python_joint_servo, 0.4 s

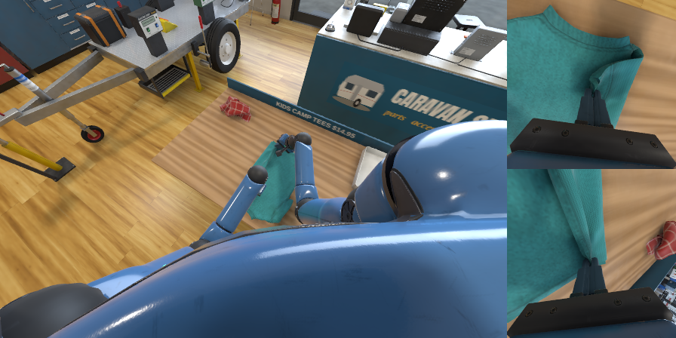R joints 22 9 86 25 -68 28, 589 -326 24, 56 20 -80, 63 53 57, 3. L joints -52 11 91 -8 -100 0, 373 -104 26, 13 6 -99, 76 64 14, 4. Torso joints 701. Base. Head -18 62. Camera 91 -20 807, 45 -14 -88, -31 -95 0
right.servo_j([0.382, 0.161, 1.499, 0.435, -1.187, 0.488])
right.gripper.move(0.003)
left.servo_j([-0.900, 0.199, 1.583, -0.142, -1.752, -0.004])
left.gripper.move(0.004)
torso.move(0.701)
base.move(0.000, 0.000, 0.000)
head.move(-0.312, 1.082)

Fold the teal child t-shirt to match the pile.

right.servo_j([0.382, 0.161, 1.497, 0.435, -1.187, 0.487])
right.gripper.move(0.002)
left.servo_j([-0.913, 0.204, 1.579, -0.143, -1.755, 0.009])
left.gripper.move(0.001)
